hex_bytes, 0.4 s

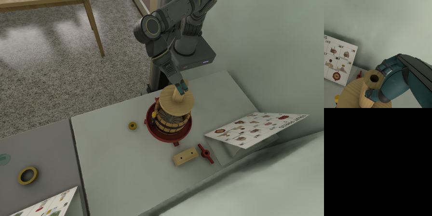R 121 429 328, 48 86 16, 32 0 -95, 33, tips 12 15 104, 20 60 105, 4 61 105. Base. Camera 832, 10 88 47, 99 -11 0

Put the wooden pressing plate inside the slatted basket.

6B17FDA41800800800C64800800800800800800800800800800800800
